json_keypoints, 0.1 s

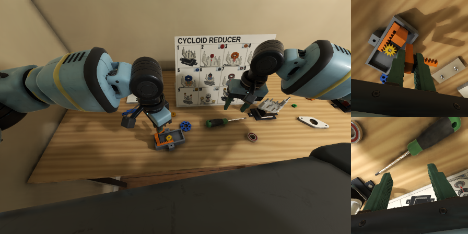R 460 -302 90, 0 0 -100, 35 94 0, 56. L 419 18 93, -1 1 -100, 87 50 0, 15. Base. Camera 196 -11 467, 56 -9 -82, -16 -99 0
{"right": {"points": [460.5, -301.8, 210.2, 447.0, -337.4, 90.2, 473.3, -265.9, 90.2]}, "left": {"points": [419.7, 16.7, 212.9, 433.9, 26.7, 92.8, 403.4, 9.1, 92.9]}, "base": [0.0, 0.0, 0.000]}

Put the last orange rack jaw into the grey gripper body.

{"right": {"points": [460.2, -301.9, 210.1, 446.8, -337.4, 90.1, 473.1, -265.9, 90.1]}, "left": {"points": [411.9, -7.0, 216.7, 417.8, 1.5, 96.8, 405.1, -14.1, 96.7]}, "base": [0.0, -0.2, 0.000]}
